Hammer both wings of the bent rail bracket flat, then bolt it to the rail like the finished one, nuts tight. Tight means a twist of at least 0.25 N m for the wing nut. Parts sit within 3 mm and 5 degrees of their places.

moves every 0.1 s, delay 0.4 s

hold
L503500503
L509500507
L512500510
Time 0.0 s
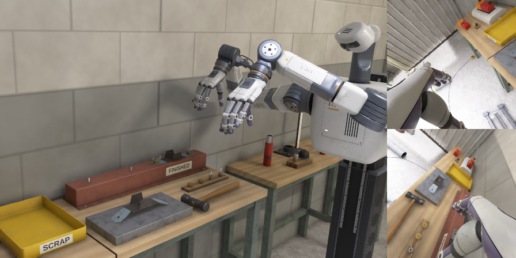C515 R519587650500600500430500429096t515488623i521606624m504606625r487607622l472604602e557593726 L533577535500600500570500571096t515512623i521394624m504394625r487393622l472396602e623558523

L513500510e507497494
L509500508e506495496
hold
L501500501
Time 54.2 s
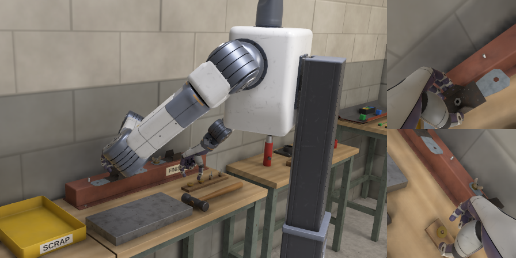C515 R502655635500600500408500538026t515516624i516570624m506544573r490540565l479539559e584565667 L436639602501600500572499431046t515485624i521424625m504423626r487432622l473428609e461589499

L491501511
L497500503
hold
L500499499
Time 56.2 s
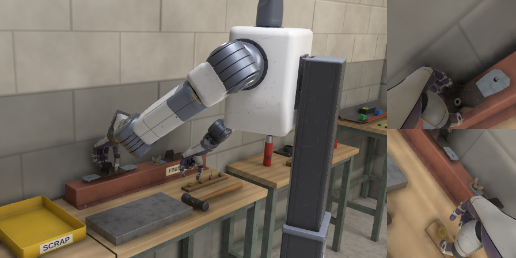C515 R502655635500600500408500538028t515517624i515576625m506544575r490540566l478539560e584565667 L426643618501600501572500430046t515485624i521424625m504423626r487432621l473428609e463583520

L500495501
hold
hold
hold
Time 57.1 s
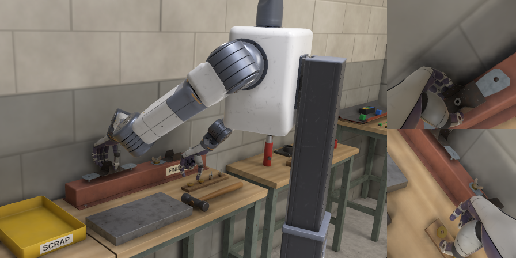C515 R502655635500600500408500538028t515517624i515576625m506544575r490540566l478539560e584565667 L426641618501600501572500430046t515485624i521424625m504423626r487432621l473428609e463582520

L500506499t501475495r500499500
L500505500
L500504500
L500504500t500476495i499515497e499498502
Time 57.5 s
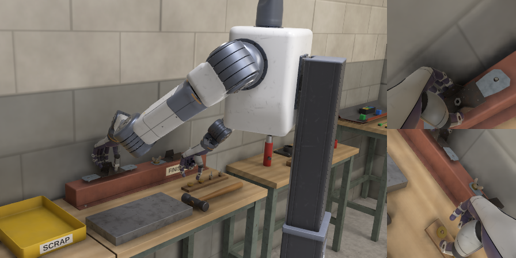C515 R502655635500600500408500538028t515517624i515576625m506544575r490540566l478539560e584565667 L426643618500600501571501430046t515485624i521424625m504423626r487432621l473428609e464583521

L500504500e498496501
Le498497501
hold
hold
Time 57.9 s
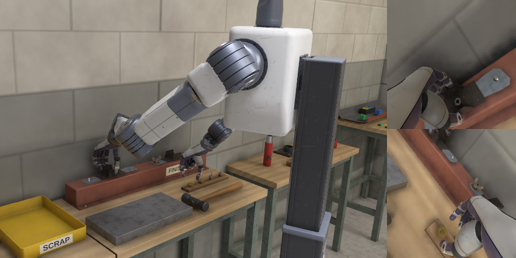C515 R502655635500600500408500538028t515517624i515576625m506544575r490540566l478539560e584565667 L426646618500600501571501430046t515485624i521424625m504423626r487432621l473428609e464583521

R500508500t500503500i500498500 Lt501478496i500514498r500501500
R500516501t500506500i500495500 Lt500490499i500506499m500504499
R500520501 L500500499t500501500i500499500m500499500r500499500
R500518501t500505500i500495500 L500498499t500503500i500497500m500497500r500497500l500497500
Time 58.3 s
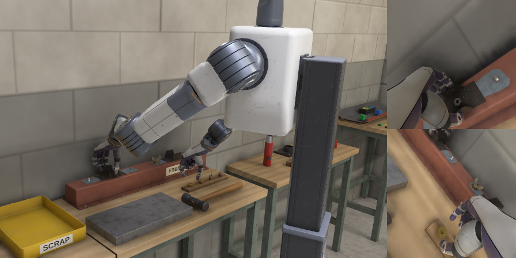C515 R502655635500600500408500538028t515517624i515576625m506544575r490540566l478539560e584565667 L426646618500600501571501430046t515485624i521424625m504423626r487432621l473428609e464582521

R500511500t500504500i500495500 L500489500t500504500i500496500m500496500r500494500l500495500
Rt500504500i500495500 L500479500t500509500i500491500m500491500r500483500l500484500
R500500500t499504500i499495500 L500467500t500506500i500493500m500493500r500486500
Rt500504500i500495500 L500463499i500496500m500496500r500489500
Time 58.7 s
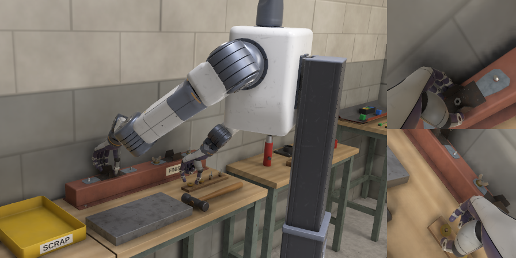C515 R502661635500600500408500538021t515522624i515572626m506544575r490540566l478539560e583568666 L426646618500600501571501430049t515486624i521422625m504422626r487432621l473428609e464582521

Rt500504500i500494500 L500466501t499500500
Rt500504500i500494500 L500475501t500499500
Rt500502499i500497499 L499486500
R500499500t501506498i501494498m500500498r500500498l501500499
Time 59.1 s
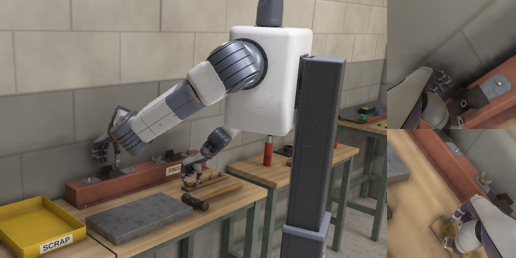C515 R502663635500600500408500538014t515527624i515567626m506544575r490540566l478539560e583569665 L426636618500600501571501430065t515493625i521414626m504414626r487416622l472413609e461581520

R500494500t501511497i502490496m500500497r500500497l501500497 L500500500
R500488500
R500485500t500511497i501490497m500500497r500500497
R500484500m500500497r500500497l501500498
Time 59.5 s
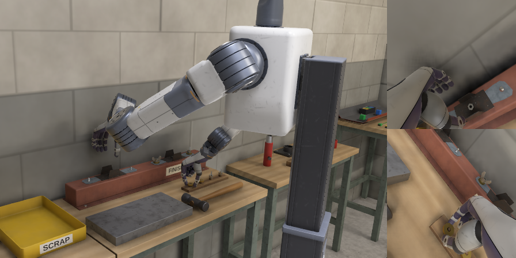C515 R502663635500600500408500538011t515527625i515564626m506544575r490540566l478539560e583569665 L426628618500600501571501430064t515493624i521414626m504414626r487414622l472412609e459578518

R500490500t501511497m500500497l501500498
Rm500500497r500500497l500500498
Rm500500497r500500497l500500498
R499500500
